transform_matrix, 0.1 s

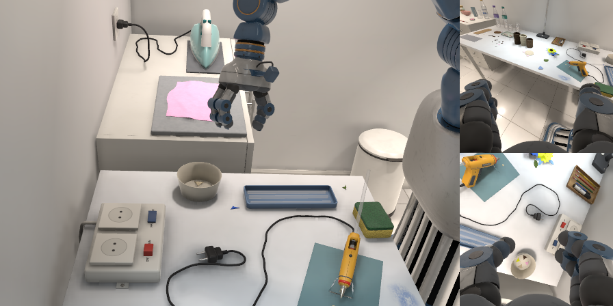R 112 -651 283, 43 -9 -90, 37 -89 26, 57, tips 0 -41 116, 15 39 118, -15 39 118. L 390 43 281, 36 -85 -39, -89 -44 12, 115, tips 0 72 116, 15 -71 117, -15 -71 117. Camera 965 -756 753, -84 9 -54, 6 100 7
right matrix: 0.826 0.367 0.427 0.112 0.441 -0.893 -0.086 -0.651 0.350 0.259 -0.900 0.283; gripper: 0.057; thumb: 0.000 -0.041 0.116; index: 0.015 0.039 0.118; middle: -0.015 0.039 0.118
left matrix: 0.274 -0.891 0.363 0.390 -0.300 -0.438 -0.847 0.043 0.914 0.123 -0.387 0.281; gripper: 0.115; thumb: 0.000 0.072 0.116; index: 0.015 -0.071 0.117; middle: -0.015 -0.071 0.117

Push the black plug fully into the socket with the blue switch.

right matrix: 0.732 0.602 0.318 0.129 0.663 -0.737 -0.131 -0.654 0.155 0.307 -0.939 0.256; gripper: 0.040; thumb: 0.000 -0.028 0.112; index: 0.015 0.028 0.115; middle: -0.015 0.028 0.115
left matrix: 0.273 -0.891 0.363 0.390 -0.300 -0.437 -0.848 0.043 0.914 0.123 -0.387 0.282
